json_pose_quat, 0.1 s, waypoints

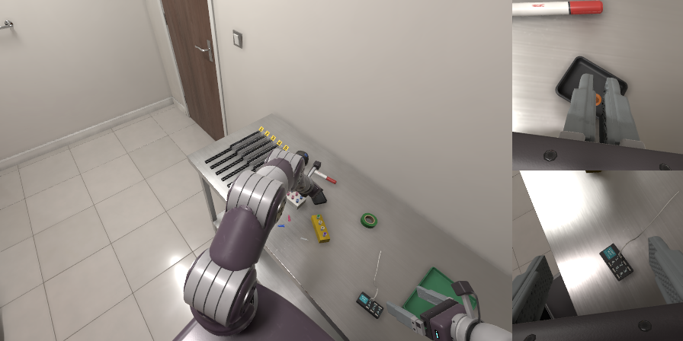R 381 -125 1079, 25 63 -74, 89 -45 -8, 94. L 644 278 935, 66 -15 -74, -22 -98 0, 11. Camera 2 53 1764, 49 44 -75, 67 -75 0
{"right": {"position": [0.381, -0.125, 1.079], "rotation": [0.221, -0.800, -0.478, -0.288], "gripper": 0.094}, "left": {"position": [0.644, 0.278, 0.935], "rotation": [0.041, 0.927, -0.102, 0.360], "gripper": 0.011}}

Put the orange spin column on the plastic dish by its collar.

{"right": {"position": [0.381, -0.126, 1.079]}, "left": {"position": [0.654, 0.277, 0.910], "rotation": [0.039, 0.934, -0.102, 0.339], "gripper": 0.009}}
